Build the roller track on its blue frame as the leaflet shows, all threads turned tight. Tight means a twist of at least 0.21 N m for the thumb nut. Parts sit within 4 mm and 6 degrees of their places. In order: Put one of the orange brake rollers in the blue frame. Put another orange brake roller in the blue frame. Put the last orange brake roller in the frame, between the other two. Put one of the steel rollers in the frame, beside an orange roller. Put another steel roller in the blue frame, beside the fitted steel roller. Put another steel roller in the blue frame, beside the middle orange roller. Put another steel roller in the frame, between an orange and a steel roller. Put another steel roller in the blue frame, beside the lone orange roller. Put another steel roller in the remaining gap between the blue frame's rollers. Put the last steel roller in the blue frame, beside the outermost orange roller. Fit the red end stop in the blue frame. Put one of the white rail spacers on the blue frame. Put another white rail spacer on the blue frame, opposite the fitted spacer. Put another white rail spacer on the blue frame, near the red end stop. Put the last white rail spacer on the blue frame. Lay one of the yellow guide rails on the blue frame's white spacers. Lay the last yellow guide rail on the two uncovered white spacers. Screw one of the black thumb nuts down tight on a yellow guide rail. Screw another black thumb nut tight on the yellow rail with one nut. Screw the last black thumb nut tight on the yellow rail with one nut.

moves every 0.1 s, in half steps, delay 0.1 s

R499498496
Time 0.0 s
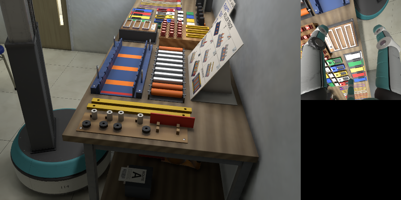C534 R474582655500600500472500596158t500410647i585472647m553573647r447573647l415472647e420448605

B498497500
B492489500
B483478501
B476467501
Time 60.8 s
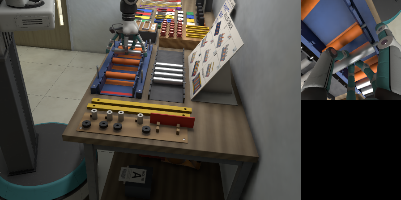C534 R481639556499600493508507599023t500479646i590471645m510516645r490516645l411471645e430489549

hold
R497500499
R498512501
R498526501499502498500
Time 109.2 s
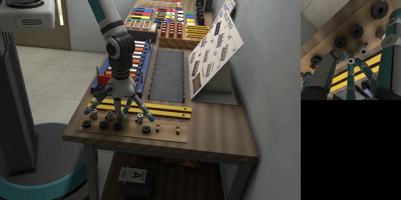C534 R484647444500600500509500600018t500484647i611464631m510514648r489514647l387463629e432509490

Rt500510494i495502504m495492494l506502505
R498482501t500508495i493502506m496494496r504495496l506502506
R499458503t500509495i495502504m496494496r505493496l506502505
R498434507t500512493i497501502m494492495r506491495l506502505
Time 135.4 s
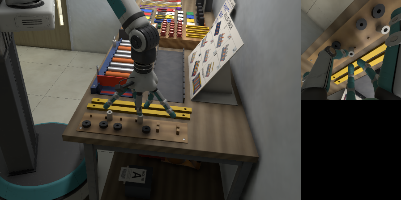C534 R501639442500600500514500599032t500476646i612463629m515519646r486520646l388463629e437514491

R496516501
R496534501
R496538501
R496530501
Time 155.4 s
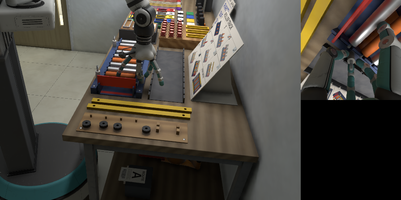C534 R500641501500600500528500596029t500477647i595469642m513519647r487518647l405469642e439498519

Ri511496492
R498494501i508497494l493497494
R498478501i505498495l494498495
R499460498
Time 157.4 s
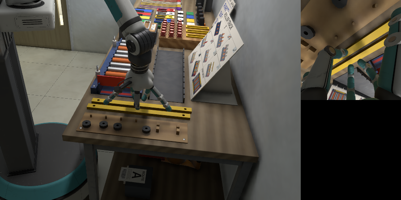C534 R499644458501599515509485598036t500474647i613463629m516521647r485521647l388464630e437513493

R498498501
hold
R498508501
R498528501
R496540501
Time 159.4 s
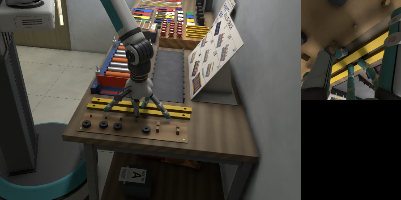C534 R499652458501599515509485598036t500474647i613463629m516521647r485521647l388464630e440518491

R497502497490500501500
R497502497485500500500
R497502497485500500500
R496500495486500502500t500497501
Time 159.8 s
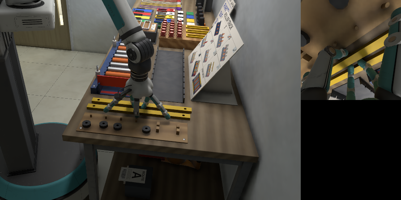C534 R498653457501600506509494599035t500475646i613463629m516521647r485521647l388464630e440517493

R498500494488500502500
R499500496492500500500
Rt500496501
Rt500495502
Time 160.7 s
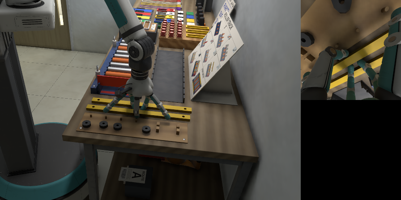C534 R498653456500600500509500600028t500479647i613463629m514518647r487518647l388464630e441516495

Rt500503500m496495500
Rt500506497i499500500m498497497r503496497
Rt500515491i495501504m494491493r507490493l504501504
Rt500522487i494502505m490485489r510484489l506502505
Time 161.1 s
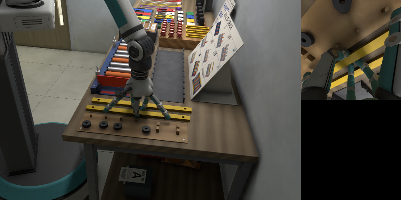C534 R498653456500600500509500600023t500481647i611464630m511516647r489516647l388464630e441516495

R496496501t500522486i494502505m489484489r510483489
R497478503i494502505m490483489l506502505
R499456503i494502505r509483489l506502505
R499436503i494502504m492483490l506502504
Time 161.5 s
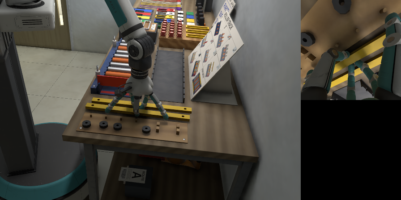C534 R498649456500600500509500600021t500482646i604466636m510516646r490516646l395466636e440513496

R499424504500502500500i494502504r509482489l506502504
R500414521500510500500i494502504l507502504
R501414542500520500500i493502504m493483490r508482490l507502504
R501434571500536500500i493502504l507502504
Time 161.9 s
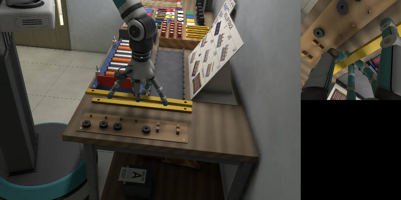C534 R499633460500600500517500599021t500482646i597468641m510516646r490516646l404469641e434502501

R504458593500548500500i493502504l506502503
R506480605500552500500
R504492608500554500500i496502502r507482489l504501502
R504496608502556499500
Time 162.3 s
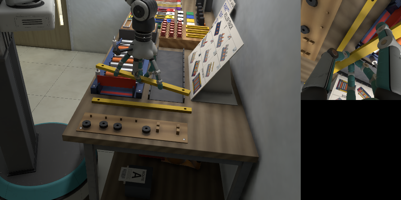C534 R500627478500600499547500588021t500482646i591470645m510516646r490516646l409470644e433496510

R504498608502556499500
R506498607500556500500
R506498607500556500500m494482490r507481489
R504496608502554499500
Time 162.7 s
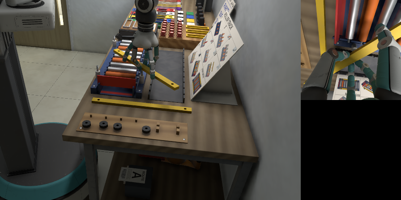C534 R502627504500600499582501558021t500481646i588472645m510515646r490515646l411471645e433492523

R504498608502554499500
R506498607502556499500
R506498605502556499500r506481489
R503500596502550499500
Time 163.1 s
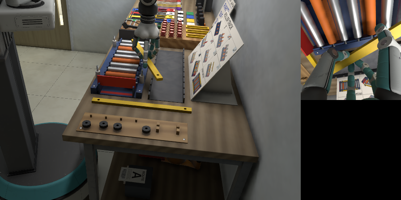C534 R503627527500600500598500521021t500481646i588472645m510515646r490515646l411471645e433490534

R504502585502544499500
R503504568500536500500
R502508552500528500500m495482490r505481489
R500506527502516499500
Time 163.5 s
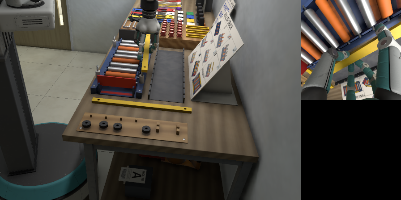C534 R504629543500600499600500493021t500481646i588472645m510515646r490515646l411471645e434491541

hold
hold
hold
hold
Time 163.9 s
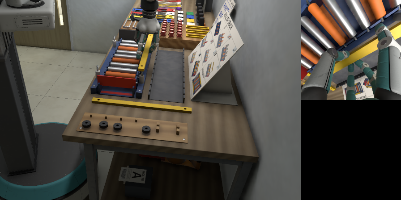C534 R504629544500600500600500491021t500481646i588472645m510515646r490515646l411471645e435492541

R498498501
Rt500523486m496482490r504481490
R499502498498500501500
R501504497
R499506498
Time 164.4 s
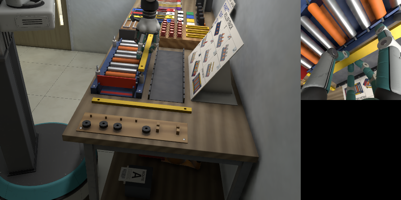C534 R504630544500600499600500491021t500481646i588472645m510515646r489515646l411471645e435492541

R499506498
R497508499m497482491
R500508500
R498508501
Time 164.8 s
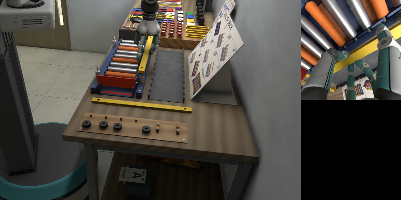C534 R504632544500600499600500491021t500481646i588472645m510515646r489514646l411471645e436493541

R497506499
R497502499
hold
hold
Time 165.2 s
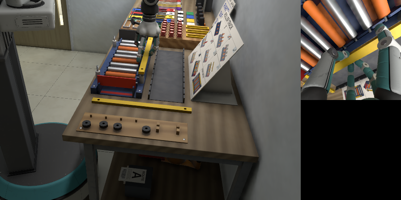C534 R504633544500600499600500491021t500481646i588472645m511515646r489515646l411471645e437494541

Rt500523485m498482491r503481490
hold
R499498498
R499498496
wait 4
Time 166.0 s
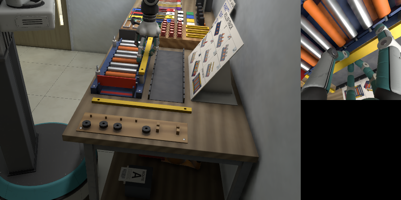C534 R504633544500600499600500491021t500481646i588472645m511514646r489514646l411471645e437494541

R498500501501500502500m499482491r502481491
R497504499
R499508498
R499508498
R498508501
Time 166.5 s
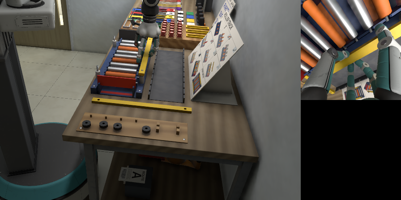C534 R504635544499600499600501491021t500481646i588472645m511514646r489514646l411471645e438495541

R497510499
R497510499
R499506498
hold
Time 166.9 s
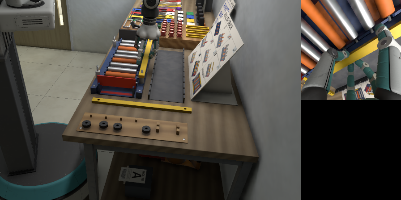C534 R504637544499600499600501491021t500481646i588472645m511514646r489514646l411471645e440496541

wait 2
R497498499t500513493m498492496r502492496
Rt500501500m500499500r500499500
Rt500499500m501500500r499500500
Rm501500500r499500500
Rt500500499m501500499r499500499
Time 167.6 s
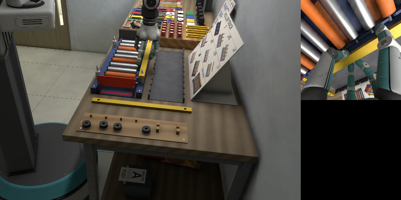C534 R504637544499600499600501491024t500479647i588472645m511515646r489516647l411471645e440496541

Rt500500499m501501499r499501499
Rt500496499i502499499m504504499r496504499l498500499
Rt500495499i512496493m505505500r495506500l488496493
Rt500496500i516495491m503504501r496504501l482494489
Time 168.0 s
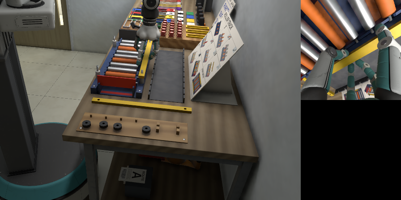C534 R504637544499600499600501491030t500476646i589471645m513518645r487518646l410471645e440496541

Rt500499500i517494489r498502501l482494488
R498488501i513495490l488496491
R497466499i509497493l493498494
R498456482502510499500i506498495l495499496
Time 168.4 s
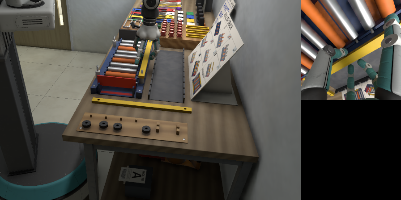C534 R504636544499600499600501491037t500473646i607465634m516521646r484521647l392465634e439496541

R497462451502528499500l497499497
R496476420500546500500
R495488397500560500500
R494496387500566500500
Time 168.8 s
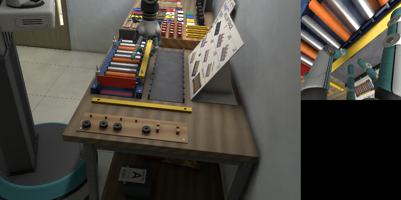C534 R504629534499600500596501472037t500474646i613463629m516521646r484521647l389464631e435492536

R493498385500568500500l498499498
R493498385498568501500l498499498
R493498383498568501500
R493498383497566499500l496499496
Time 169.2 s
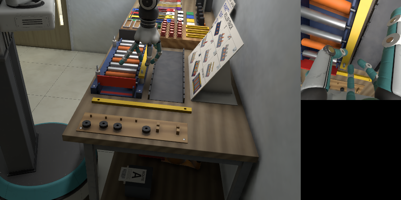C534 R503629507499600501566501425037t500474646i613463629m516521646r484521647l391464633e434493522

R493498385499566498500
R494504387500566500500
R492512387498566501500
R492530402498558501500
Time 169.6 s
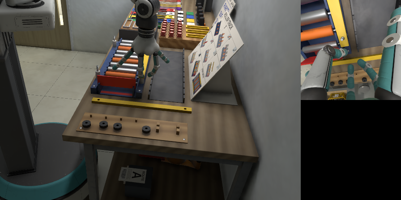C534 R502629485500600501529501404037t500474646i613463629m516521646r484521647l391465633e434496514

R495550424497546499500
R497562451497530499500
R497560476497514499500
R498544492500506500500
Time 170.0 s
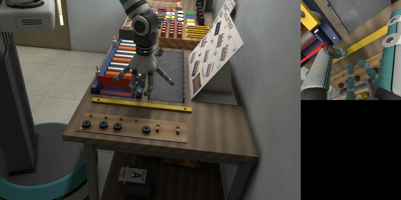C534 R501639468500600501494500400037t500474646i613463629m516521646r484521647l391465633e438505504

R497518499500502500500
hold
R497498503
hold
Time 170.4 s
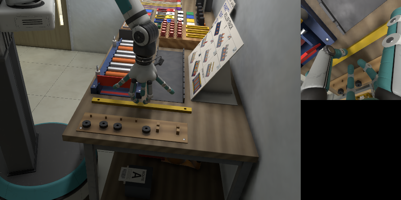C534 R501645467500600500491500400037t500474646i613463629m516521646r484521647l391465633e440508502

hold
hold
R499496503
hold
hold
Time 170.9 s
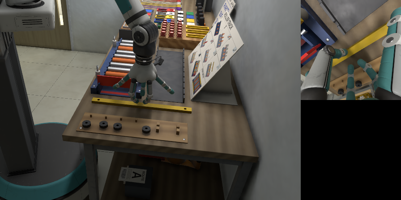C534 R501645467500600500491500400037t500474646i613463629m516521646r484521647l391465633e440508502

hold
R497518505
R497538505
R499542504
R499532503499500498500
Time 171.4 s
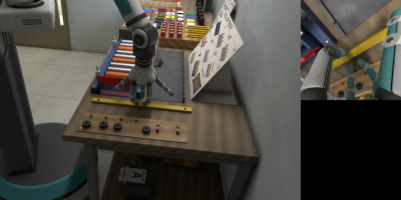C534 R501649468500600500491500400037t500474646i613463629m516521646r484521647l391465633e442511501

R498516501
hold
R498498501
hold
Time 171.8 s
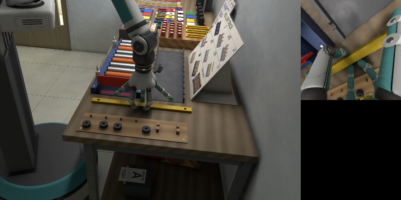C534 R501653468500600500491500400036t500474646i613463629m515521646r484521646l391465633e443514501

Rm499499500r501499500
Rt500504500m497496500r503496500
Rt500508500m495494500r505494500
Rt500510500m494492500r506492500
Rt500501499m499498499r502499499
Rt500509495i498501502m495492495r506493495l498500498
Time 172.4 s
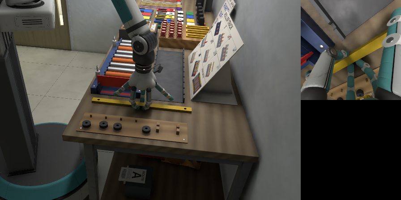C534 R501653468500600500491500400025t500479647i613463629m512517647r488517647l391465633e443513501

Rt500517489i495502505m491487490r509487490l501500501
Rt500520487i493503506m489485489r510485489l504501503
R498494501t500519488i493502506m491486490r508486491l505501504
R498476501t500519488i494502505m492485491r507485491l505502504
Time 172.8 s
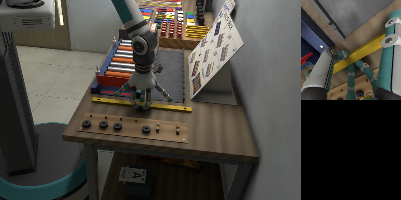C534 R501654468500600500491500400021t500481645i609465633m510515645r491515645l393465635e443514501

R498456501i494502505l506502504
R496434501m493485492l504501503
R495420506500498500500l503501502
R488412521500490500500m494484491l503501502
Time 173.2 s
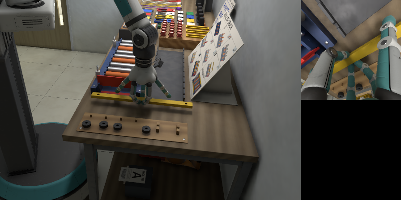C534 R501643468500600500491500400020t500481645i601467639m509515645r491515645l400467640e438506503

R476414543500478500500i499500501r506484492l501501501
R463436568500464500500l502501501
R452462586500452500500
R446484595501446502500m494484491l500499500
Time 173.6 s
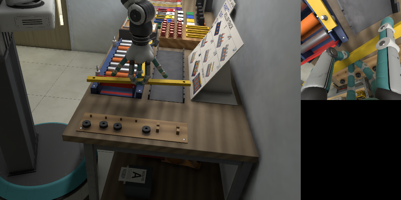C534 R497629476501600500507500400020t500481645i600468640m509515645r490515645l402468641e432495510

R444492597501446502500m495484491r505484491l502500501
R445498599500446500500
R445498599500446500500t500520488l500501500
R444498597501444502500l500501500
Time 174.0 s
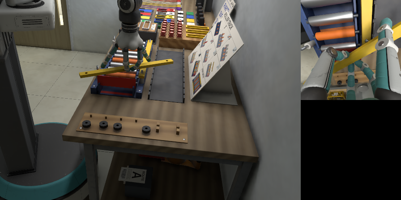C534 R484627500501600499550499413020t500481645i598468641m509515645r490515645l405469643e423484523

R444498595501444502500m495483491r505483491l501501500
R446498596502446499500
R446498596502446499500m496483491r504483491l502500501
R446498595503446501500l504501502
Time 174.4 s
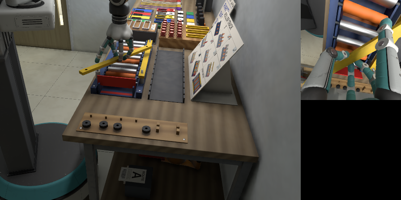C534 R473627520501600499580499441020t500480645i598468641m509514645r490514645l406470643e416479532

R446498595501448502500
R450500587501452502500
R455502577502456499500
R465506561502464499500t500520488r503483491l502501501
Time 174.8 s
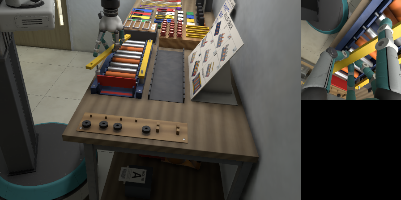C534 R462628540500600499597500475020t500480645i598468641m510514645r490514645l409471645e410476540

R473508546503472501500
R485506526503484501500
Rm497483491l501500500
hold
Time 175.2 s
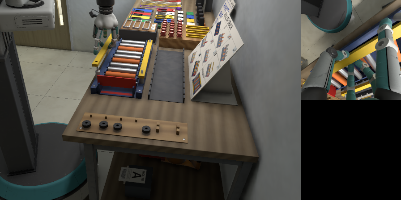C534 R457629549500600500600500492020t500480645i598468641m510514645r490514645l411471645e410476543

hold
hold
hold
R501498496
Rm498483491r502483491
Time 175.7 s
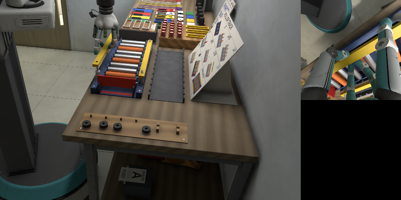C534 R457629548500600500600500491020t500480646i598468641m510514645r490514645l411471645e410476542

hold
hold
R499500498498500501500
R499502498
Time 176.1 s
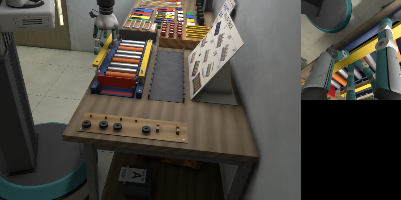C534 R458629548500600500600500491020t500480646i598468641m510514645r490514645l411471645e410477542

R500504500t500521487m499483492r501483492
R497506499
R497508499
R497510499
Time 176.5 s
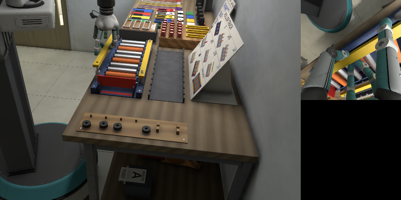C534 R458630548500600499600500491020t500480646i598468641m510514645r490514645l411471645e412477543

R499510498
R499508498
R499504498
hold
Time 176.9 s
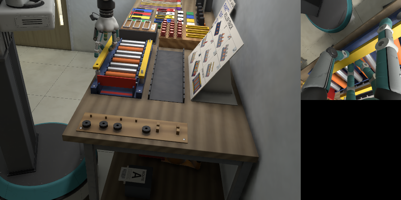C534 R458633548500600499600500491020t500480646i598468641m510514645r490514645l411471645e414478543

R497500499
Rm500483492r500483492
R497498499
hold
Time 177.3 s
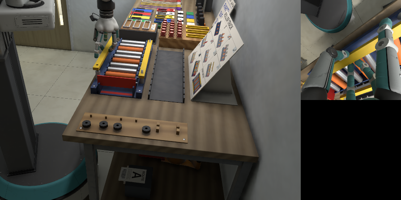C534 R458633548500600499600500491020t500480646i598468641m510514645r489514645l411471645e415478543

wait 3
R497498499497500499500
R499500498496502493500
R499504498498502492500m501483492r499483492
R499508498
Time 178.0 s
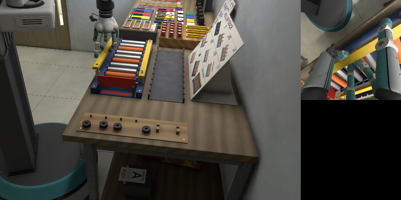C534 R458634548503600498600497491020t500480646i598468641m510514645r489514645l411471645e414478544

R499510498
R499510498
R497508499
R497508499
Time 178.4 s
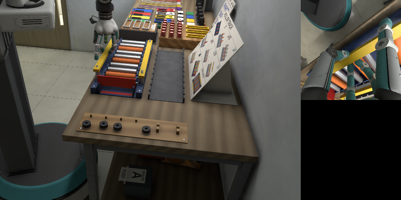C534 R458636548503600498599497491020t500480646i598468641m510513645r489513645l411471645e417479544

R499510498
hold
R499502498m502484493r498483493
hold
